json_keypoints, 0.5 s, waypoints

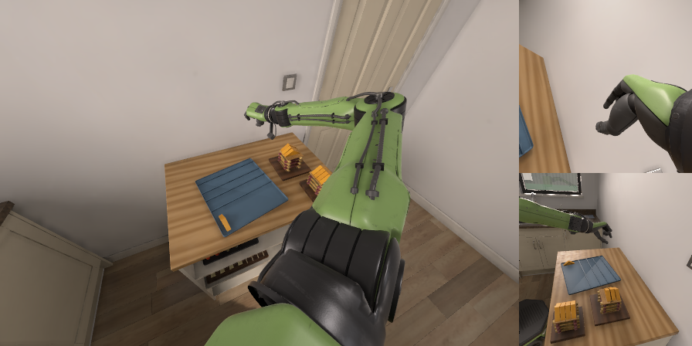R 559 -607 330, 50 -43 -76, 87 25 43, 19, tips 15 23 124, 15 70 126, 7 43 74, -10 40 66. Base. Head -52 46. Camera 99 -64 732, 43 -55 -72, -79 -61 0
{"arm": {"points": [499.2, -555.3, 420.5, 541.9, -611.3, 321.5, 575.6, -601.8, 338.2], "thumb": [14.6, 23.0, 124.5], "index": [15.2, 70.3, 125.6], "middle": [6.6, 43.3, 74.2], "ring": [-9.8, 40.2, 65.7]}, "base": [0.0, 0.0, 0.000], "head": [-0.909, 0.805]}

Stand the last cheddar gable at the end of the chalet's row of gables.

{"arm": {"points": [510.4, -405.3, 458.3, 554.5, -436.2, 349.3, 580.4, -409.0, 359.0], "thumb": [14.7, 22.9, 124.5], "index": [15.1, 70.5, 125.6], "middle": [6.6, 43.5, 73.7], "ring": [-9.8, 40.2, 65.3]}}
